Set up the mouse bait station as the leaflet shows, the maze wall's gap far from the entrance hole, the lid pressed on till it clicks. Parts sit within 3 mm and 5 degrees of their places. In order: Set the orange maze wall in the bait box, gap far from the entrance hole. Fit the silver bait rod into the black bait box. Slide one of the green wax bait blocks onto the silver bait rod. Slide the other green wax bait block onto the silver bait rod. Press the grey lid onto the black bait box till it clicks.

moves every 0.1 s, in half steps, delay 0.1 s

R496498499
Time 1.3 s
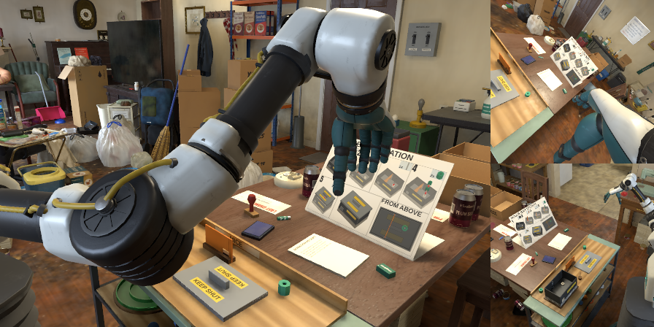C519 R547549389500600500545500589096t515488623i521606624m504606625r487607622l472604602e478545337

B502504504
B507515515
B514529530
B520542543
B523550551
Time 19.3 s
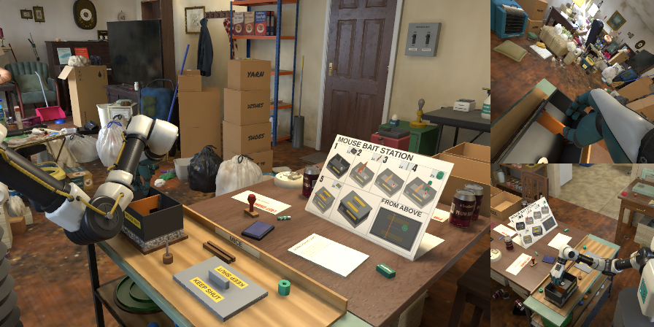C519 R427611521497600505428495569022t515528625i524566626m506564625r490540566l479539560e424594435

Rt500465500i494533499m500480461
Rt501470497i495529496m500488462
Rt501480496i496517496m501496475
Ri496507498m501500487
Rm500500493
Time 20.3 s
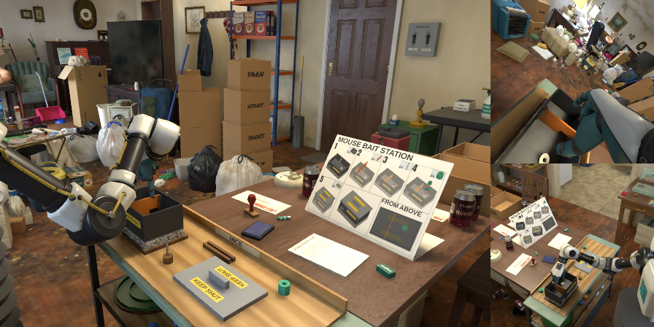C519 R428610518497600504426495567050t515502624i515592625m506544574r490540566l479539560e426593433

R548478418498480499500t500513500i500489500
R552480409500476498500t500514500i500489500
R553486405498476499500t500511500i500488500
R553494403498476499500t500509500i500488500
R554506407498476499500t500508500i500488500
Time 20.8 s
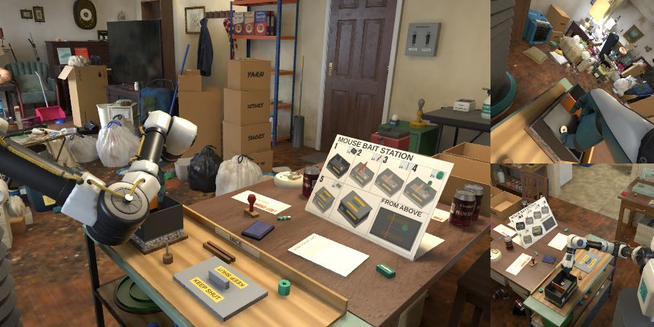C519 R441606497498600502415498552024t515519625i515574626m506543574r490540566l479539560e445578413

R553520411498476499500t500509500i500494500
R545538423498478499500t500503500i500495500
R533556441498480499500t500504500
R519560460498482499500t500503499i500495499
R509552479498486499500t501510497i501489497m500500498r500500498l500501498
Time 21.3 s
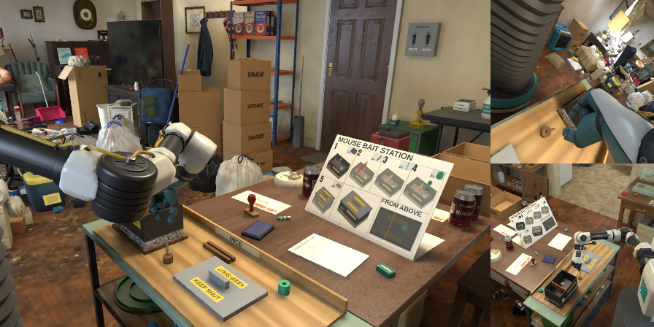C519 R453616478500600501406499535011t515528625i515565626m506543574r490540566l479539560e455558397

R502532493498492499500t500502500i500499500m501500500r501500500l500501500
Ri500503501r501500500
Rm500500501r500500501l500500501
R498496499500500500500
hold
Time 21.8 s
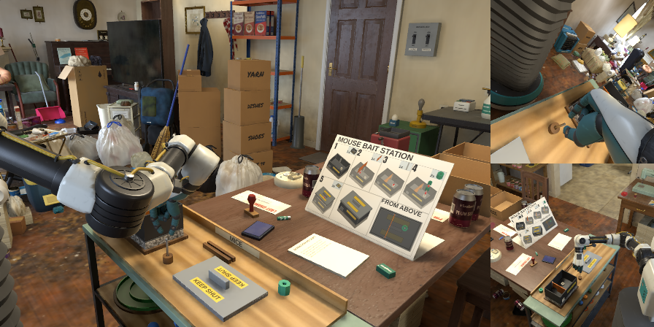C519 R454622476500600500405500530008t515530624i516563626m506543574r490540566l479540560e453565398

hold
hold
R498506500
R499516502
R499524502
R496526501
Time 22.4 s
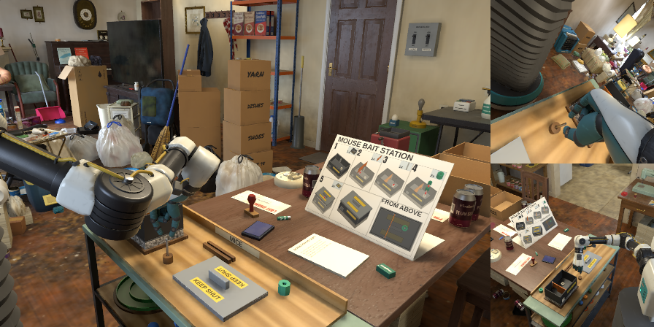C519 R454623476500600500405500530008t515530624i516563626m506543574r490540566l479539560e452567398

R498522499
R498518499t500506500i500494500
R500510500
R498504500t500506500i500494500
Rt500505500i501493500
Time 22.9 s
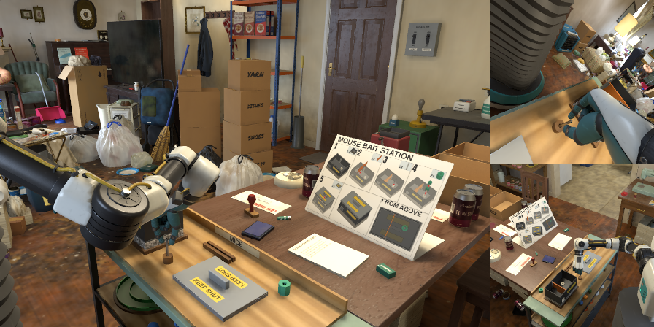C519 R454629476500600500405500530002t515534625i516560626m506543574r490540566l479539560e449572400

Rt500505500i501494500
Rt500505500i501494499
Rt501503499i501495498
Rt501508497i501491497m500500497r500501498l500500498
Rr500500497l501500497
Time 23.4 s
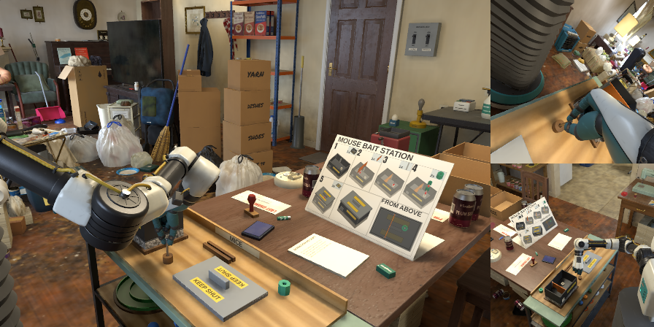C519 R454629477500600500405500530000t515537625i516555626m506543574r490540566l479539560e449573400

Rt501510497i502490497m500500497
R498488499i502490497m500500497r500500497l501501498
R498470499t501509497m500500497r500500497l500500498
R498446500500504500500
R495424505500512500500m500500497r500500497l500500498
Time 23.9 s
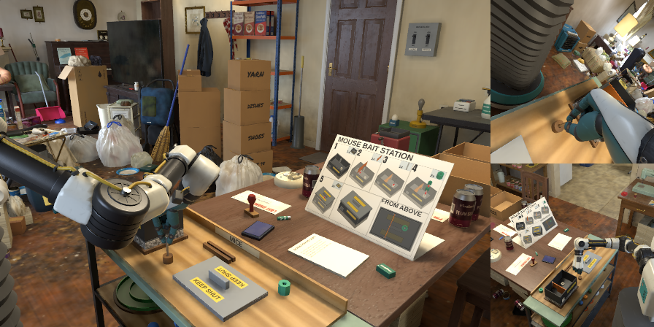C519 R454627476500600500405500530000t515538625i517554626m506544569r490540562l479540556e450571399

R492408516500520500500
R485398532500526500500m500500497r500501498l500501498
R478400553502528500500
R472408571502530500500
R467426584502530500500m500501499r500501499l500501499
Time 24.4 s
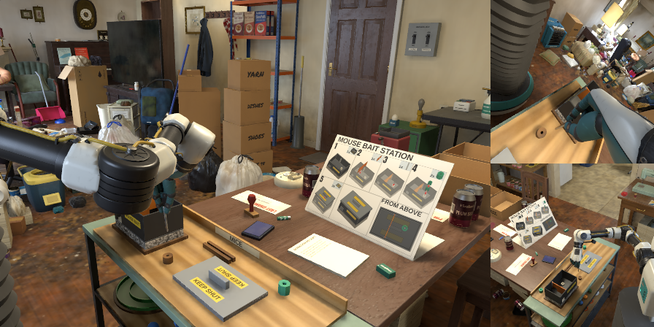C519 R452605483501600500411501546000t515538624i517554626m506544566r490541559l478541553e457554398

R465442595502530500500
R462466598500530500500
R461490596500528500500
R469524575500524500500
R482556545501518498500
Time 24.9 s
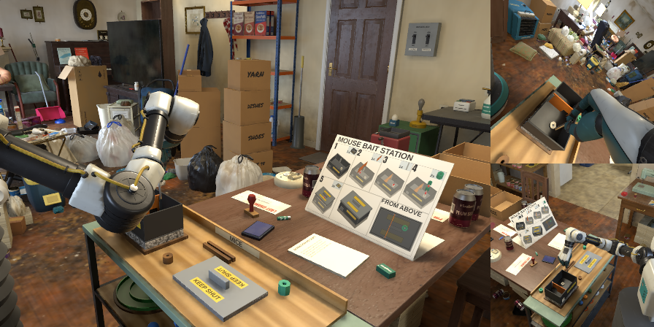C519 R443594505500600500426500567000t515538624i517554626m506544565r490542558l478542552e445577421

R494576516501512498500
R498576500
R497566497
R498554499
R498534499
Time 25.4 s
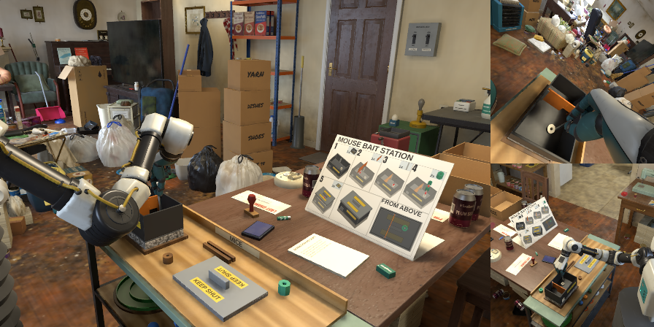C519 R441610512500600501432500573000t515538624i517554626m506544565r490542558l478542552e436588424

R498516499
hold
hold
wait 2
R498496499500500502500
R498496499503500503500
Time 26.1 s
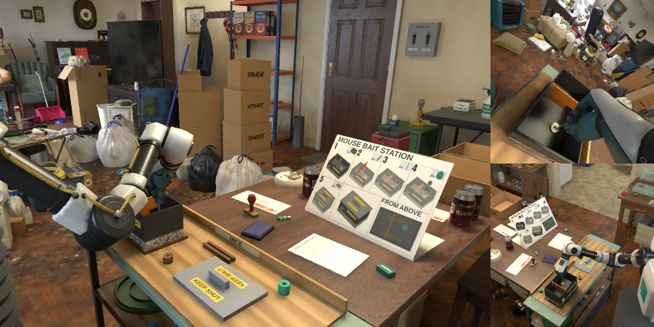C519 R441615512501600501432500573000t515538624i517554626m506544565r490542558l478542552e434589424

R500498498503500503500
R500498498503500503500
hold
R498498499503500503500
Rt502508498r499501499
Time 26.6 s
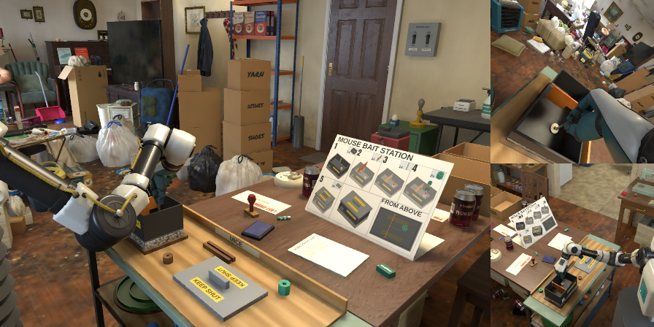C519 R441615512498600503432496573000t515538624i517554626m506544565r490542558l478542552e435589422

R500498498501500504500
R498498499501500504500
R498498500503500503500
R498500499
R498502499502500501500
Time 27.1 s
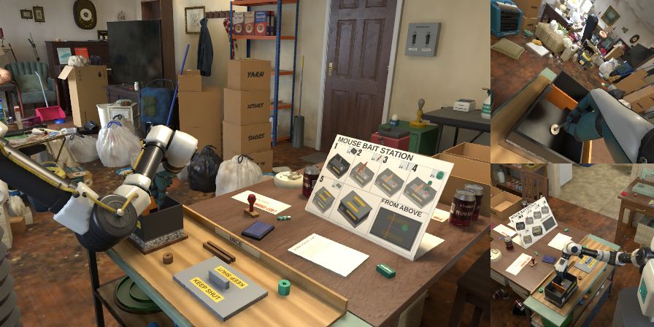C519 R441616512495600504432493573000t516538625i517554626m506544565r490542557l478542552e436588421

R498506499
R498508499
R498508499
R498508499
R498508499
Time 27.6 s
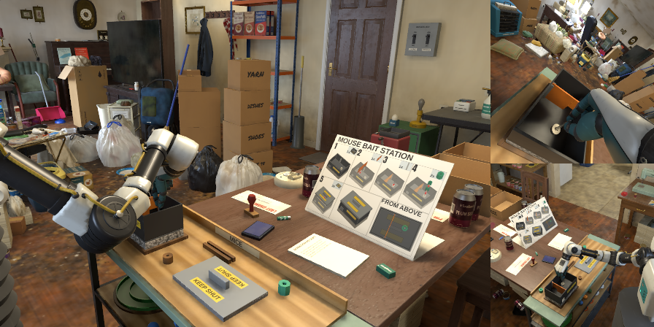C519 R441618512494600505432492573000t516538625i517554626m506544565r490542557l478542552e436589421

R498506499
hold
hold
hold
R498494499t501505499i500495499
Rt500501500i500499500
